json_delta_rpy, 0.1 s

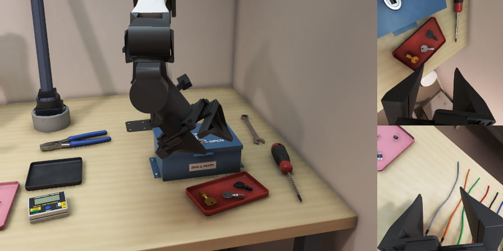R 304 -302 909, 69 12 -72, 58 -68 45, 75. L 431 347 925, 21 57 -79, 43 67 60, 60. Camera 1082 146 1283, -88 20 -43, 22 97 0

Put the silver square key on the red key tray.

{"done": true}
